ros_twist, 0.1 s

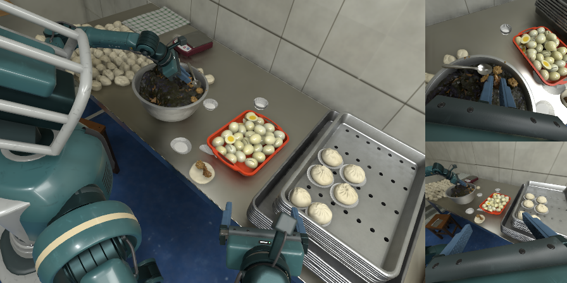R 330 -348 1183, 65 61 -45, 74 -66 17, 110. L 549 260 997, 64 -15 -75, -39 -91 -15, 14. Base. Camera 74 -453 1651, 44 47 -76, 82 -57 12

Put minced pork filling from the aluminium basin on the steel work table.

right_twist: {linear: {x: 0.000, y: 0.000, z: 0.000}, angular: {x: 0.00, y: 0.00, z: 0.00}}
right_gripper: {position: 0.110}
left_twist: {linear: {x: -0.106, y: -0.193, z: 0.001}, angular: {x: -0.11, y: 0.01, z: 0.23}}
left_gripper: {position: 0.014}
cmd_vel: {linear: {x: 0.000, y: 0.000}, angular: {z: 0.00}}
